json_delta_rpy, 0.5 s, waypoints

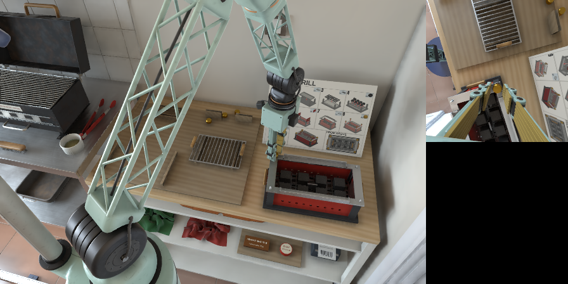R 636 -245 144, -1 0 -100, 97 -24 -1, 35. Base. Camera -176 -402 1054, 61 32 -72, 41 -91 -5

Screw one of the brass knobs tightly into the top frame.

{"arm": {"position": {"x": 0.3, "y": -0.1, "z": -0.3}, "rotation": {"roll": 0.0, "pitch": -0.4, "yaw": 47.0}}, "base": {"forward": 0.0, "left": 0.2, "turn_left": 0.0}}
